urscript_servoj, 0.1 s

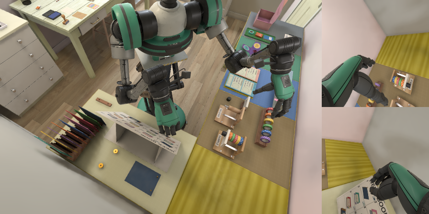R joints 36 14 -10 125 17 -113 28, 477 -169 1160, 9 14 -99, 99 -10 7, 11, tips 15 34 124, 21 60 125, 4 59 125, -12 60 122, -28 62 109. L joints 56 19 -14 103 24 -113 19, 541 203 1208, 0 0 -100, -100 0 0, 96, tips 15 12 123, 21 -106 124, 4 -106 125, -13 -107 122, -28 -104 102. Torso joints 357. Base. Camera 673 -336 1739, -44 23 -87, 39 92 5
servoj([0.6330, 0.2442, -0.1685, 2.1735, 0.2953, -1.9749, 0.4929]) # right
rq_move(226) # right
set_thumb([0.015, 0.034, 0.124]) # right
set_index([0.021, 0.060, 0.125]) # right
set_middle([0.004, 0.059, 0.125]) # right
set_ring([-0.012, 0.060, 0.122]) # right
set_little([-0.028, 0.062, 0.109]) # right
servoj([0.9701, 0.3271, -0.2488, 1.7904, 0.4145, -1.9802, 0.3304]) # left
rq_move(0) # left
set_thumb([0.015, 0.012, 0.123]) # left
set_index([0.021, -0.106, 0.124]) # left
set_middle([0.004, -0.106, 0.125]) # left
set_ring([-0.013, -0.107, 0.122]) # left
set_little([-0.028, -0.104, 0.102]) # left
set_torso([0.357])
set_base([0.000, 0.000, 0.0000])

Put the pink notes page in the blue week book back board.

servoj([0.5970, 0.2554, -0.1115, 2.1976, 0.3218, -1.9636, 0.4835]) # right
set_thumb([0.015, 0.034, 0.125]) # right
set_middle([0.004, 0.059, 0.126]) # right
set_ring([-0.013, 0.061, 0.122]) # right
servoj([0.9710, 0.3261, -0.2503, 1.7908, 0.4137, -1.9810, 0.3314]) # left
